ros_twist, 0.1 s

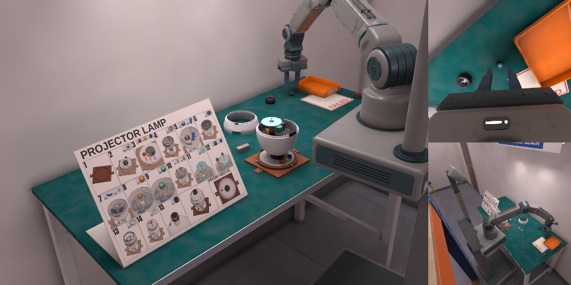R 602 -331 47, -1 1 -100, -57 -82 0, 32. Base. Camera -411 1208 790, 61 -63 -48, -74 -67 -5

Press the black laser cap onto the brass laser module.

twist: {linear: {x: 0.000, y: 0.000, z: 0.000}, angular: {x: 0.00, y: 0.00, z: 0.00}}
gripper: {position: 0.032}
cmd_vel: {linear: {x: 0.000, y: 0.000}, angular: {z: 0.00}}
